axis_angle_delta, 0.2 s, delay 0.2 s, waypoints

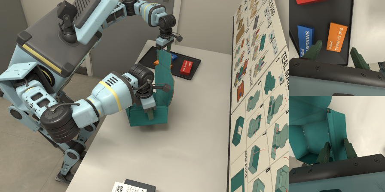R 568 -179 149, 17 12 -98, 51 -86 -2, 38. L 519 356 86, 0 0 -100, -42 -91 0, 80. Base. Camera 702 -869 893, -17 71 -68, 96 26 4

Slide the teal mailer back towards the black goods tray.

right position: 2.9 -2.8 1.6; rotation: -0.05 0.15 0.99 27.5; gripper: 4.1
left position: 0.0 -0.1 0.0; rotation: -0.01 0.08 1.00 0.4
base: 0.0 0.1 0.0
